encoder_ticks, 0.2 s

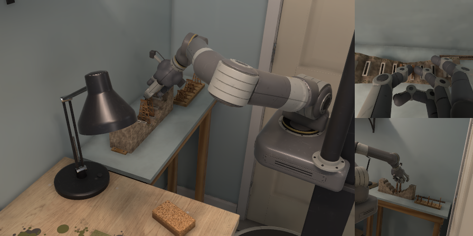R joints -76 67 -95 130 86 73 -3, 620 61 998, 62 5 -78, 11 -99 2, 1, tips 0 -14 176, 30 51 178, 0 10 177, -30 -25 119. Torso joints 736. Base. Camera -121 1131 1686, 43 -74 -52, -86 -51 3
1184,2816,968,3528,3030,2875,2016,1,0,-14,176,30,51,178,0,10,177,-30,-25,119,736,0,0,2048

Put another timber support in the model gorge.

1186,2815,969,3527,3030,2875,2015,0,0,-6,173,30,52,178,0,-3,171,-30,-25,119,736,0,0,2048
